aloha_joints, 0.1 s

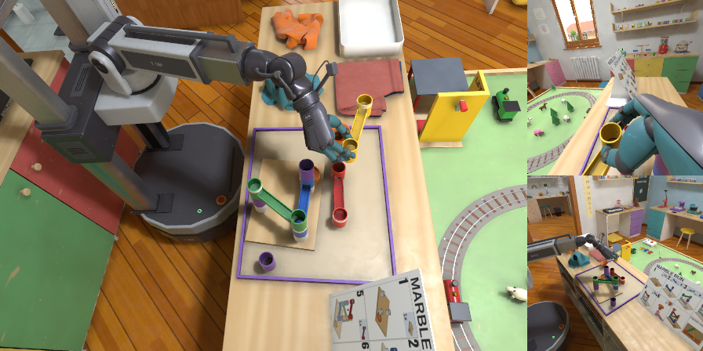R joints 26 99 102 -29 -53 94, 699 -380 966, 68 -8 -73, -12 -99 -1, 31, tips 15 22 122, 24 68 123, 6 69 123, -8 28 65, -17 31 56. Torso joints 515. Base. Camera 607 -832 1662, -13 48 -87, 99 3 -14
[0.454, 1.723, 0.102, -0.511, -0.917, 1.646, 0.34, 0.015, 0.022, 0.122, 0.024, 0.068, 0.123, 0.006, 0.069, 0.123, -0.008, 0.028, 0.065, -0.017, 0.031, 0.056, 0.515, 0.000, 0.000, 0.000]

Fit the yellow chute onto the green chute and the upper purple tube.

[0.455, 1.755, 0.082, -0.634, -1.038, 1.797, 0.18, 0.017, 0.042, 0.116, 0.023, 0.059, 0.122, 0.005, 0.058, 0.120, -0.008, 0.028, 0.063, -0.016, 0.031, 0.057, 0.515, 0.000, 0.000, 0.000]
